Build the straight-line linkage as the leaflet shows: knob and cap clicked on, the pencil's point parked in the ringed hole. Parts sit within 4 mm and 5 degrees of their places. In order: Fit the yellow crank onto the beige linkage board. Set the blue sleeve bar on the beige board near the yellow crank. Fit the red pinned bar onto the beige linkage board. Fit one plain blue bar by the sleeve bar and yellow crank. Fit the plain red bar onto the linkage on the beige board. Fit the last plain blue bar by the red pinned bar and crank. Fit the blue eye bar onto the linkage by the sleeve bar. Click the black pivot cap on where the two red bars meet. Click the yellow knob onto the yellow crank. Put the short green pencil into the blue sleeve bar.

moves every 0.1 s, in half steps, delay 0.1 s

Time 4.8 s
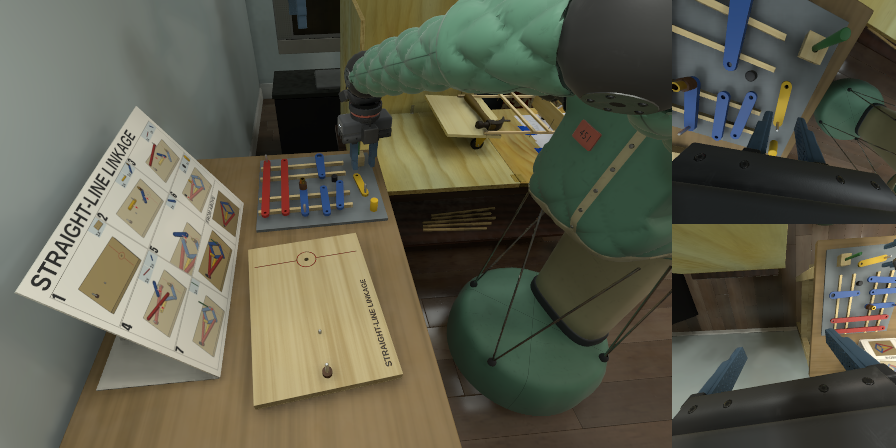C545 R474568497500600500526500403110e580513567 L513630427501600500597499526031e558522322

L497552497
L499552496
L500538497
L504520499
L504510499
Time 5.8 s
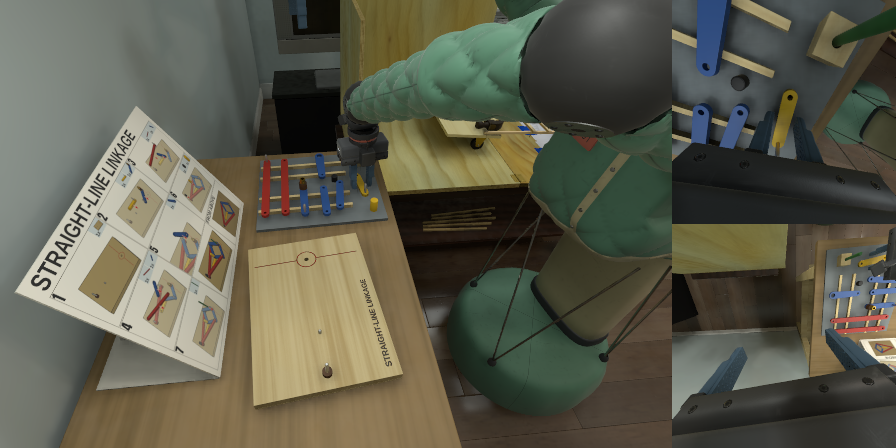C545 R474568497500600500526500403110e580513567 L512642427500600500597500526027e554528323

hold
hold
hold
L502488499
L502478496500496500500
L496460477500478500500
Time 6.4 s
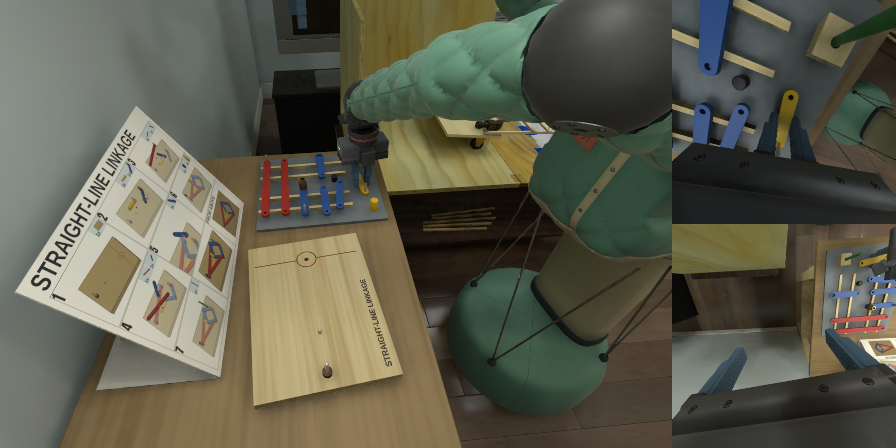C545 R474568497500600500526500403110e580513567 L512641427500600500597500526017e554528322

L489448451500456500500e524468476
L483448425500432500500e535458467
L481460414500416500500e537460466
L478470408500408500500e536464469
R502498499 L480476409500406500500e534464476
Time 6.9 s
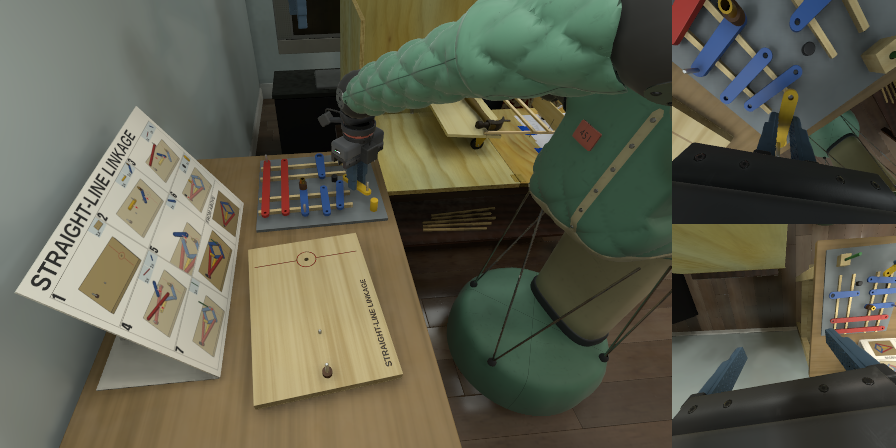C545 R474568497500600500526500403110e580513567 L507630409500600501564499577017e565515313

L480478409500404500500e534464481
L480480412498404501500
L478480410497404500500e525486473
L480482412500404500500e514518446
L480484409500402500500e509544421
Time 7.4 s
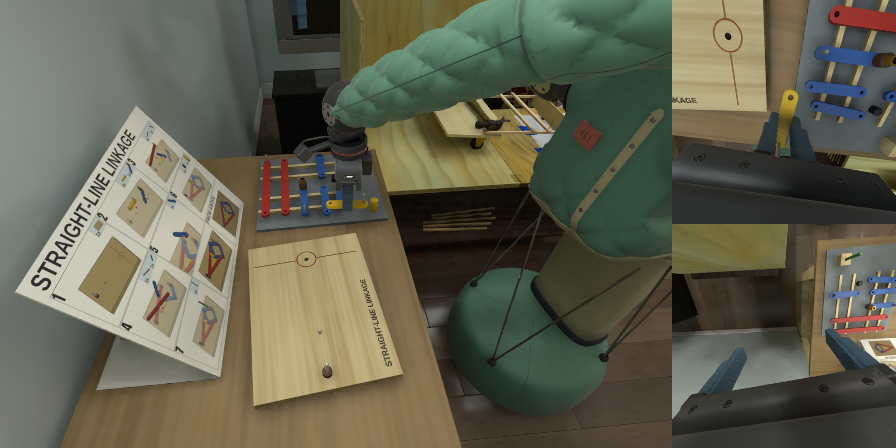C545 R474568497500600500526500403110e580513567 L501626386500600501482499598017e576508303

L480486409500402500500e508544427
L478486410500404500500e509542434
L478484410498404501500e509544434
L480486409497406500500e508556430
L479486405499406498500e513548439
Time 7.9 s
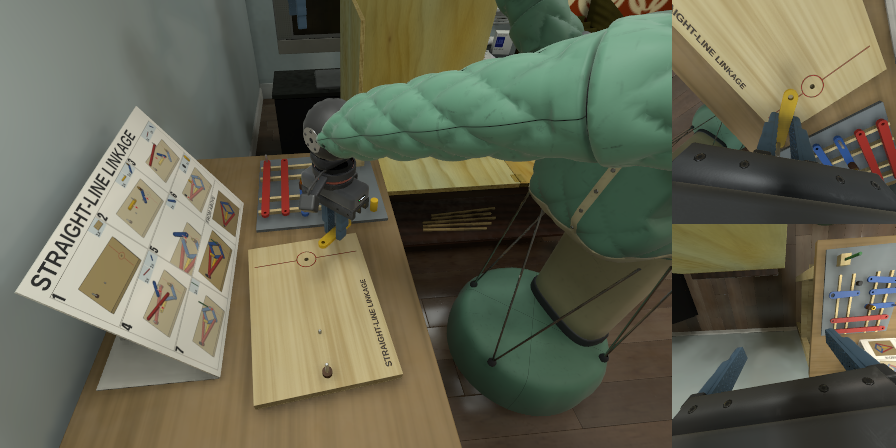C545 R474568497500600500526500403110e580513568 L495623363500600500413500549017e581517283

L476490399500408500500e514546443
L475490397500412500500e516530454
L476498399500430500500e513538454
L480504409498450501500e507548457
L488518437498474501500
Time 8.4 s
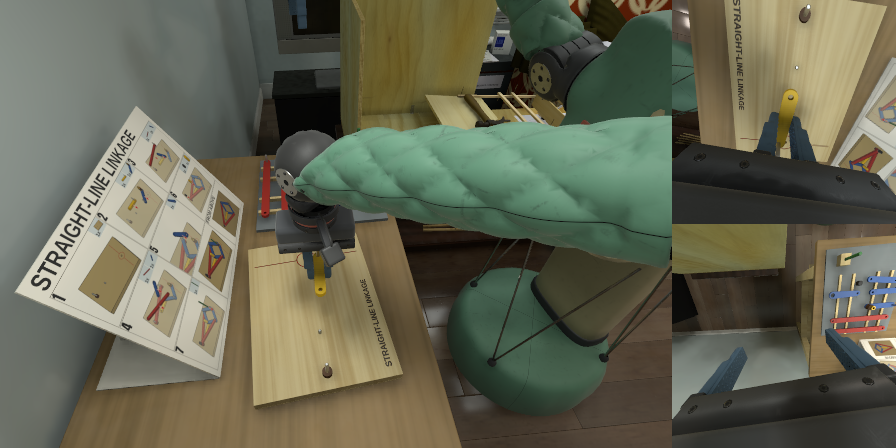C545 R474568497500600500526500403110e580513568 L489622340500600500401501487017e587524271

L494522468
L501516492
L502506499
L503500500
hold
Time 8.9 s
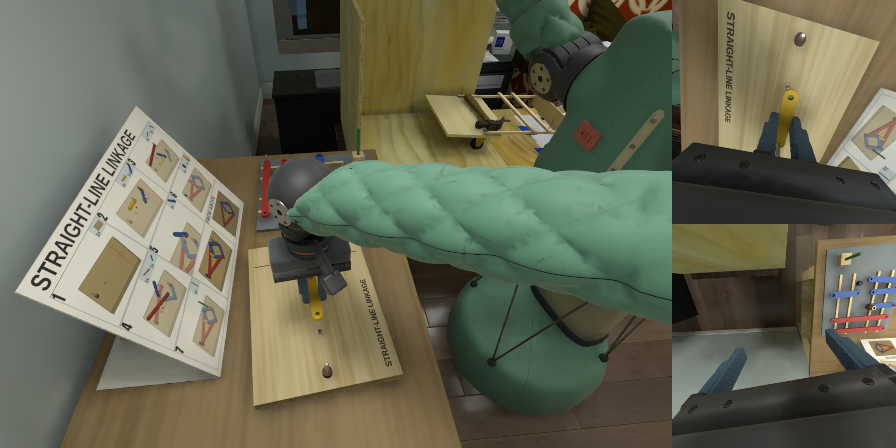C545 R474568497500600500526500403110e580513568 L488626334500600500402500480017e588529266

hold
hold
hold
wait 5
L501498502
hold
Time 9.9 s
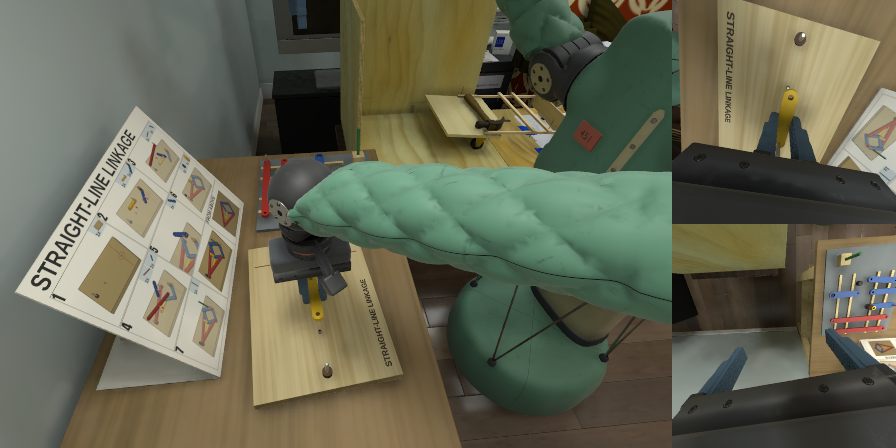C545 R474568497500600500526500403110e580513568 L488626334500600500402500480017e588529266

hold
L503496497
L503504497
L503518497
L504536499
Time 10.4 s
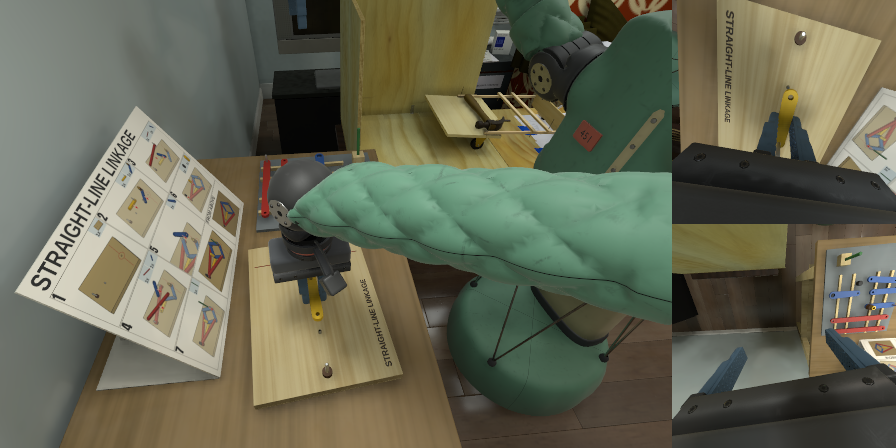C545 R474568497500600500526500403110e580513568 L488627334500600500402500480017e587529266

L504546499
L503542500
L502526499500498500500
L503510497
L504502499500500500500
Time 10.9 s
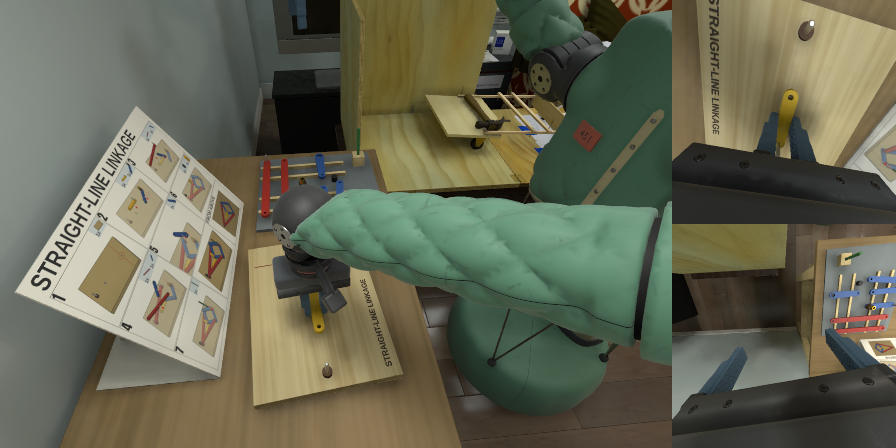C545 R474568497500600500526500403110e580513568 L488637334500600500402500479017e585534266

hold
L502496499
hold
hold
hold
hold
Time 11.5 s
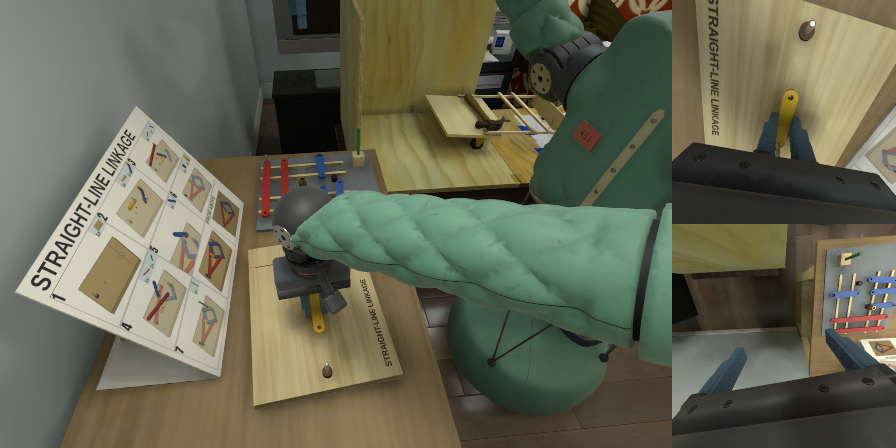C545 R474568497500600500526500403110e580513568 L488637334500600500402500480017e585534266

hold
L503500500
L502502499
L502504499
L503504497
L504506499
L503504500
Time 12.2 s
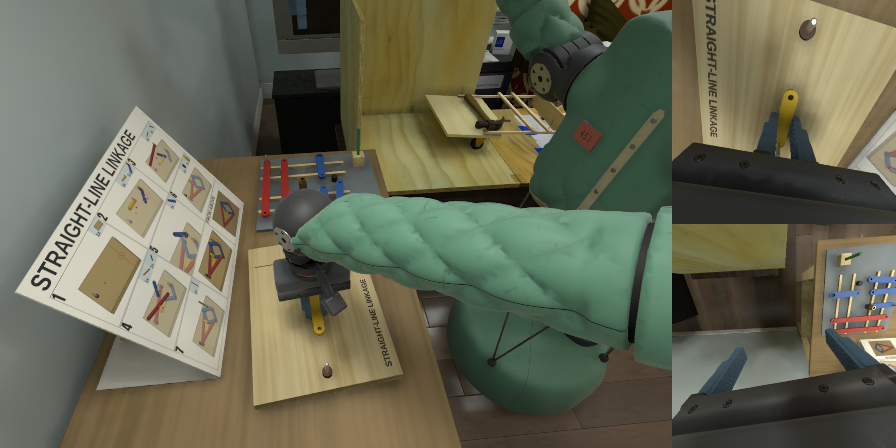C545 R474568497500600500526500403110e580513568 L488638334500600500402500480017e584534266

L502504499
L503504497
L503504497
L503504497
L502504499
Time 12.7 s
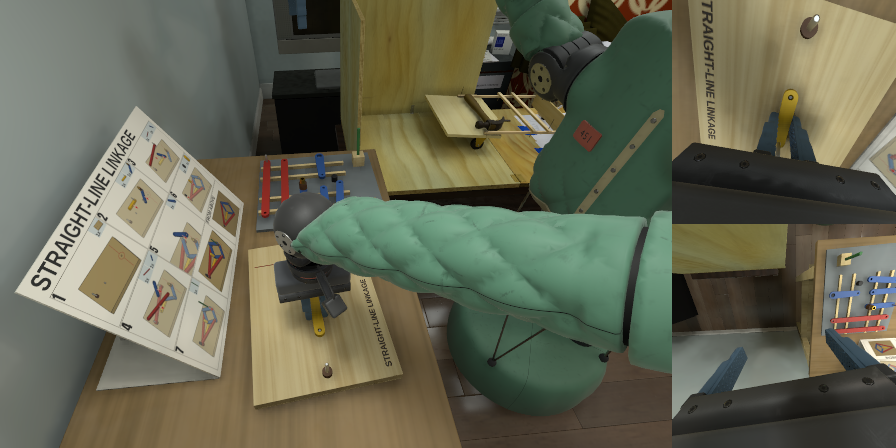C545 R474568497500600500526500403110e580513568 L488640334500600500402500480017e584535266

hold
hold
hold
L503500497500500500511
hold
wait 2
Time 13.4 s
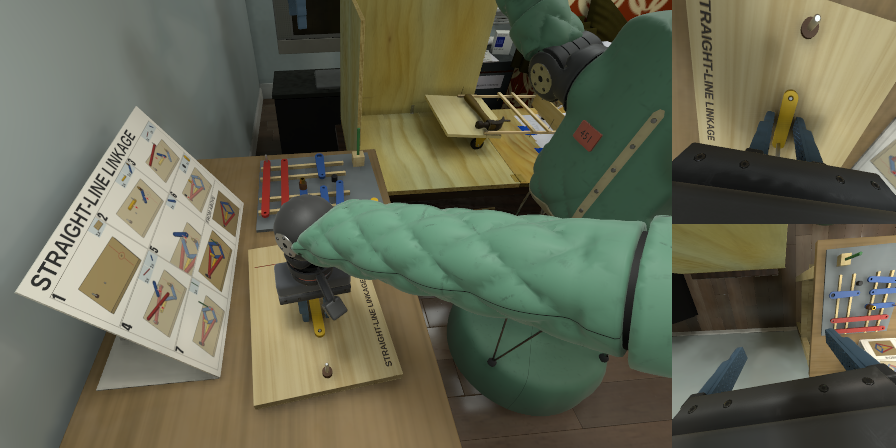C545 R474568497500600500526500403110e580513568 L488640334500600500402500480028e584536266

L502496499
L502488499
L502474499
L503450500
L503432503500504500504
L498428525500532500500e491482521
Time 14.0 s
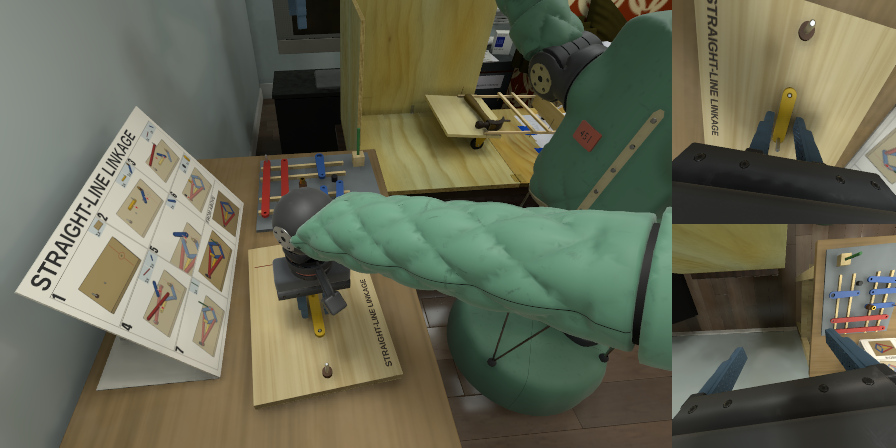C545 R474568497500600500526500403110e580513568 L488634334500600500402500480028e586532266

L495440552500566500500
L492462570499590498500
L490476577500602500500
L490488577500606500500
L492488576500608500500e449532536
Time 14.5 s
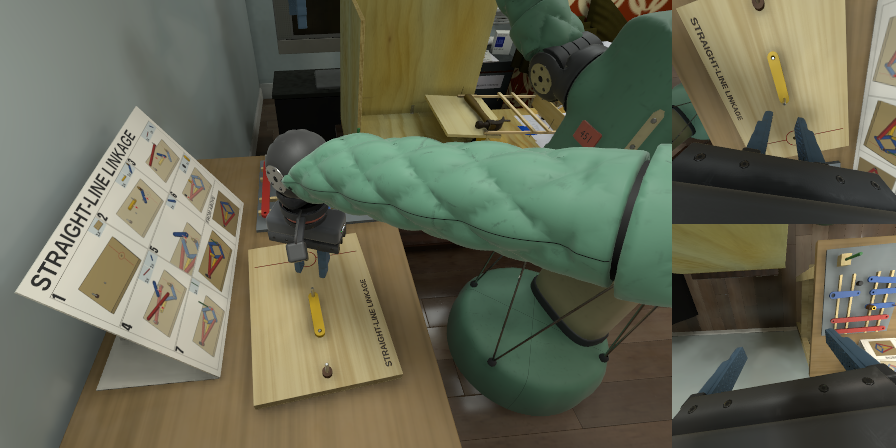C545 R474568497500600500526500403110e580513568 L486623347501600499407501537032e581532271

L492492573500604500500e450530537
L493492575503606500500e452532539
L492496573502606499500e450536540
L492494573500606500500e450538543
L492496573501606502500e450540543
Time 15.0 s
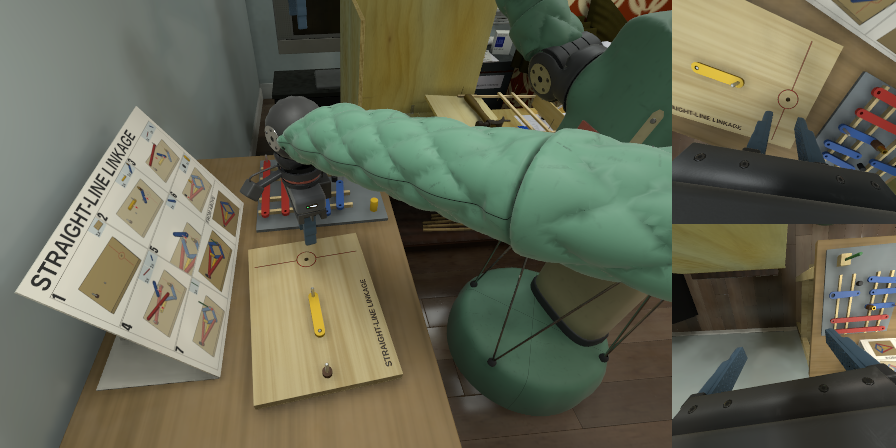C545 R474568497500600500526500403110e580513568 L483621368501600499486501599032e569540281

L492498573503606500500e453538546
L492498576502606499500
L491498579500606500500
L491500582500604500500
L491502582501600502500
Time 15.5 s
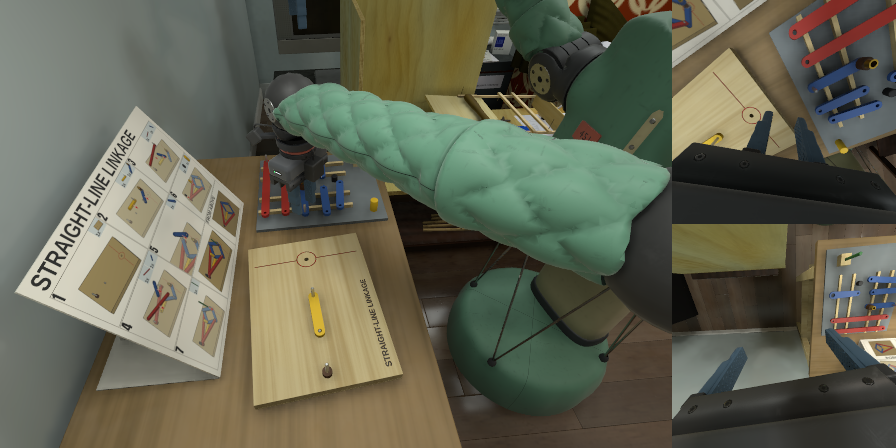C545 R474568497500600500526500403110e580513567 L480621386500600500565500576032e560546290

L491508584500594500500e453538567
L490512577500578500500e457532569
L493520562500548500500e464530560
L497526539501518502500e474530541
L500522518e483524526
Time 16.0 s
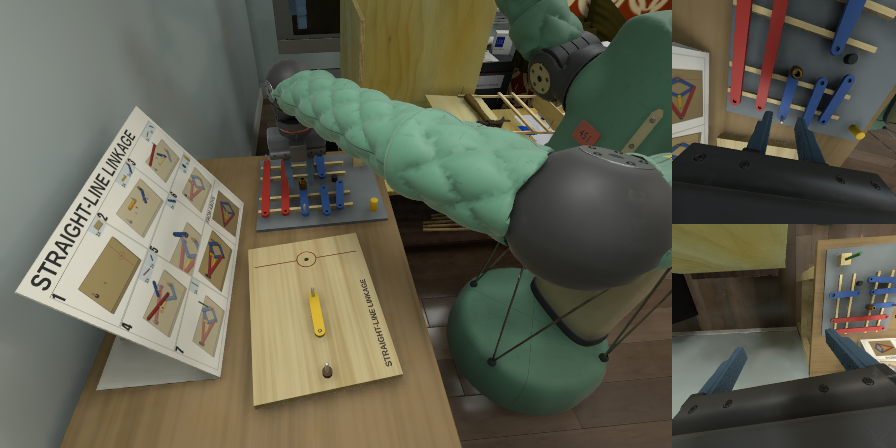C545 R474568497500600500526500403110e580513567 L477624406500600499599500514032e551553304

L502508506
L503500497500500500500
L503498497
hold
hold
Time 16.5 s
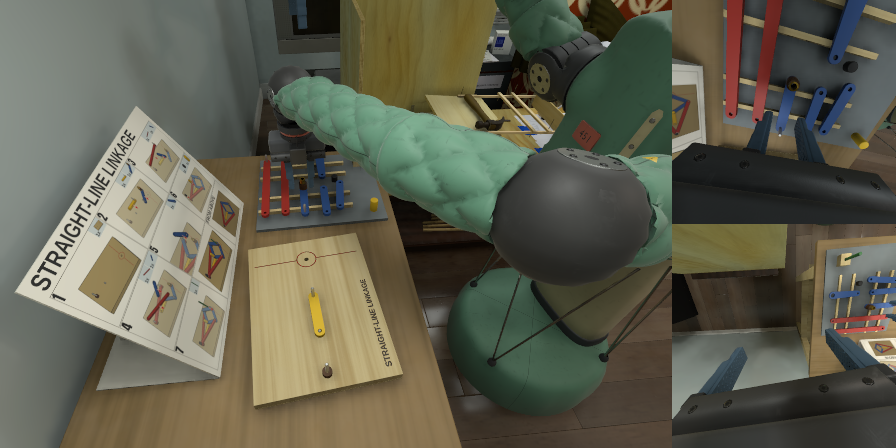C545 R474568497500600500526500403110e580513567 L477628409500600500599500512032e549554306

hold
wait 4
L503496497
hold
hold
hold
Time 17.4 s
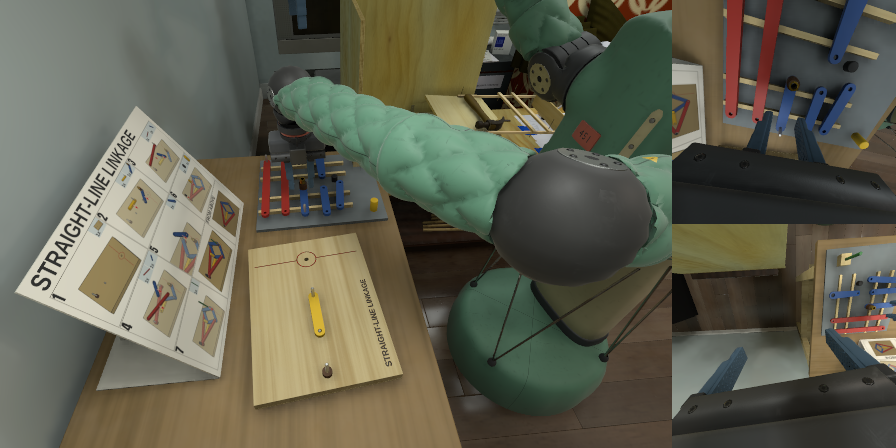C545 R474568497500600500526500403110e580513567 L477628409500600500599500512032e550554306

L503506500
L504518502
L507536502
L506546500
L504544499
L503530500
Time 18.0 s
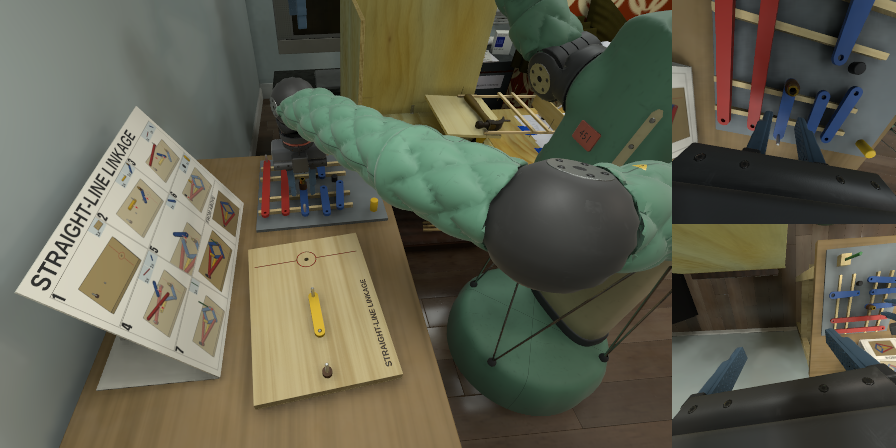C545 R474568497500600500526500403110e580513567 L478635409500600499599500512032e549558306

L503514500
L503506500
L503500497
L503500497500502500468
hold
